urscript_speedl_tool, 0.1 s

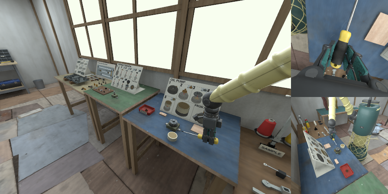R 354 483 438, 13 98 -12, 63 1 77, 32. Base. Camera 552, 0 46 89, 100 0 0

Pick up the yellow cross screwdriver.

speedl(in_tool([0.082, 0.015, -0.108, -0.03, -0.84, -0.02]), a=5)
rq_move(192)
set_base([0.000, 0.000, 0.00])
